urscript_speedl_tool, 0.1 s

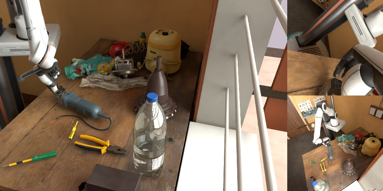R -397 684 1029, 23 96 18, -60 -1 80, 0, tips 24 54 155, 26 80 157, 9 61 105, -14 57 93, -30 56 84. Base. Camera 1511, 2 56 83, 100 -3 0

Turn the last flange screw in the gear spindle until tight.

speedl(in_tool([0.001, -0.001, 0.003, 0.05, 0.00, 0.17]), a=5)
rq_move(255)
set_thumb([0.001, 0.024, 0.000])
set_index([0.000, -0.023, 0.001])
set_middle([-0.010, -0.002, 0.009])
set_ring([0.000, 0.000, 0.000])
set_little([0.000, 0.000, 0.000])
set_base([0.000, 0.000, 0.00])
